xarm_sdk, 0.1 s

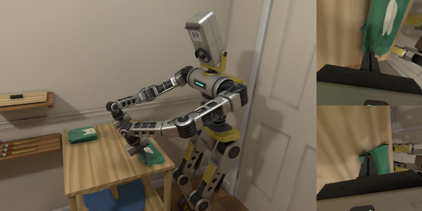R 450 -249 833, -47 -2 -88, -88 0 47, 3. L 445 49 823, -45 -2 -89, -89 0 45, 3. Base. Camera 762 943 1488, -37 -86 -36, -92 39 2
right.set_servo_cartesian([449.7, -249.3, 832.6, 151.7, -1.3, -89.5])
right.set_gripper_position(24)
left.set_servo_cartesian([445.2, 49.4, 823.4, 153.3, -1.2, -89.7])
left.set_gripper_position(25)
base.move(0.0, 0.0, 0.0)

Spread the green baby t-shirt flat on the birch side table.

right.set_servo_cartesian([456.8, -249.2, 836.6, 151.7, -2.7, -89.5])
right.set_gripper_position(3)
left.set_servo_cartesian([456.2, 49.3, 817.6, 155.0, -2.4, -89.2])
left.set_gripper_position(5)
